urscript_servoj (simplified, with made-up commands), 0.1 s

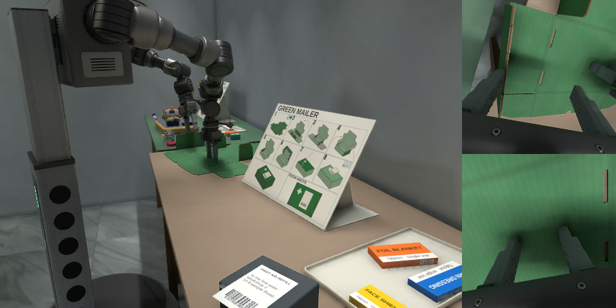R joints 75 -4 -118 68 -60 -5 -10, 496 -19 795, 0 0 -100, -11 -99 0, 50. L joints 76 36 -101 91 -55 2 -42, 512 186 881, -3 -36 -93, -9 -93 36, 85. Torso joints 826. Base. Camera -248 -1273 1200, 54 80 -26, 83 -56 -2
right: servoj([1.3019, -0.0675, -2.0556, 1.1803, -1.0445, -0.0793, -0.1701])
right: rq_move(140)
left: servoj([1.3301, 0.6238, -1.7677, 1.5969, -0.9626, 0.0408, -0.7284])
left: rq_move(58)
set_torso([0.826])
set_base([0.000, 0.000, 0.0000])

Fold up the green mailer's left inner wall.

right: servoj([1.2906, -0.0758, -2.0624, 1.1560, -1.0361, -0.0693, -0.1845])
right: rq_move(139)
left: servoj([1.2793, 0.5928, -1.7530, 1.5602, -0.9073, 0.0568, -0.7476])
left: rq_move(57)
set_torso([0.825])
set_base([0.000, 0.000, -0.0006])
